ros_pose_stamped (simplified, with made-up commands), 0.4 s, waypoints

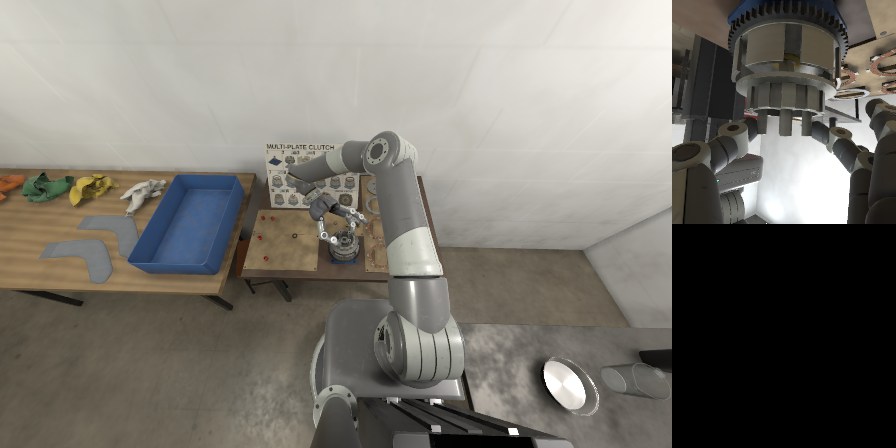R 443 141 131, -58 -61 -54, 73 -68 0, 54, tips 0 -39 175, 30 96 176, 0 38 178, -30 94 176. Camera 11 159 875, 55 1 -84, 3 -100 0
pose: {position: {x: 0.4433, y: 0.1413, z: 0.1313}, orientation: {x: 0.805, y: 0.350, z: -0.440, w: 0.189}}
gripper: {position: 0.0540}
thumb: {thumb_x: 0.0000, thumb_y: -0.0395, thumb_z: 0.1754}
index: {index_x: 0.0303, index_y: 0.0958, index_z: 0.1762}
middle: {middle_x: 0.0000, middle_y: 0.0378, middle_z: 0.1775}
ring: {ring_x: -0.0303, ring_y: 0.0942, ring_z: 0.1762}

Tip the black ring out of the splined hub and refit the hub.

pose: {position: {x: 0.4429, y: 0.1408, z: 0.1315}, orientation: {x: 0.805, y: 0.350, z: -0.440, w: 0.190}}
gripper: {position: 0.0403}
thumb: {thumb_x: 0.0000, thumb_y: -0.0160, thumb_z: 0.1694}
index: {index_x: 0.0303, index_y: 0.0955, index_z: 0.1763}
middle: {middle_x: 0.0000, middle_y: 0.0019, middle_z: 0.1664}
ring: {ring_x: -0.0303, ring_y: 0.0941, ring_z: 0.1763}
